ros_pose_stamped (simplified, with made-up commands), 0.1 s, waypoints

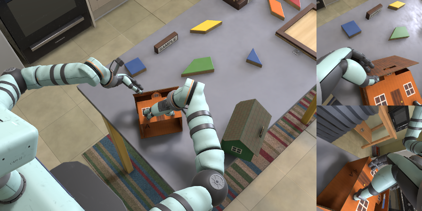R 452 37 124, 18 23 -96, -76 65 1, 70, tips 12 -2 105, 17 81 105, 4 81 105. L 473 157 141, 31 -77 -56, -48 -63 61, 19, tips 13 -23 104, 18 -56 106, 3 -54 104. Base. Camera 77 -411 1115, 34 41 -85, 69 -72 -7
right_pose: {position: {x: 0.4521, y: 0.0368, z: 0.1245}, orientation: {x: -0.415, y: 0.898, z: 0.067, w: 0.130}}
right_gripper: {position: 0.0701}
right_thumb: {thumb_x: 0.0119, thumb_y: -0.0022, thumb_z: 0.1050}
right_index: {index_x: 0.0172, index_y: 0.0806, index_z: 0.1050}
right_middle: {middle_x: 0.0038, middle_y: 0.0805, middle_z: 0.1052}
left_pose: {position: {x: 0.4735, y: 0.1569, z: 0.1408}, orientation: {x: 0.868, y: -0.159, z: 0.251, w: 0.398}}
left_gripper: {position: 0.0189}
left_thumb: {thumb_x: 0.0125, thumb_y: -0.0231, thumb_z: 0.1045}
left_index: {index_x: 0.0177, index_y: -0.0555, index_z: 0.1056}
left_middle: {middle_x: 0.0034, middle_y: -0.0536, middle_z: 0.1043}
base: {forward: 0.0000, left: 0.0000, turn_left: 0.000}

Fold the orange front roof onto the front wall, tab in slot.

right_pose: {position: {x: 0.4534, y: 0.0368, z: 0.1191}, orientation: {x: -0.415, y: 0.898, z: 0.062, w: 0.132}}
right_gripper: {position: 0.0672}
right_thumb: {thumb_x: 0.0151, thumb_y: -0.0019, thumb_z: 0.1051}
right_index: {index_x: 0.0186, index_y: 0.0773, index_z: 0.1063}
right_middle: {middle_x: 0.0038, middle_y: 0.0803, middle_z: 0.1052}
left_pose: {position: {x: 0.4740, y: 0.1570, z: 0.1329}, orientation: {x: 0.871, y: -0.167, z: 0.257, w: 0.384}}
left_gripper: {position: 0.0196}
left_thumb: {thumb_x: 0.0123, thumb_y: -0.0232, thumb_z: 0.1050}
left_index: {index_x: 0.0178, index_y: -0.0559, index_z: 0.1058}
left_middle: {middle_x: 0.0032, middle_y: -0.0544, middle_z: 0.1051}
base: {forward: -0.0003, left: -0.0001, turn_left: 0.000}
